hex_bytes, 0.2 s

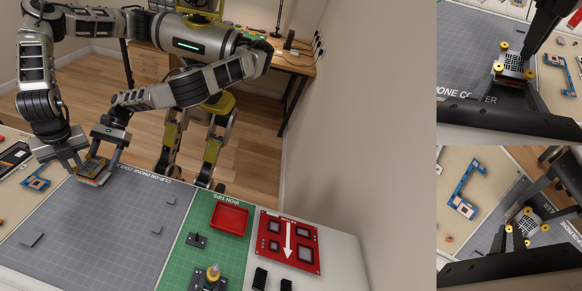R -346 505 370, 0 100 0, 77 0 64, 14. L -305 548 422, -21 61 -76, -96 0 27, 66. Base. Camera 571, 9 70 71, 99 -13 0

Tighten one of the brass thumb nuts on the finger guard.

800800800800800800EE08008008008008008008BA800800800
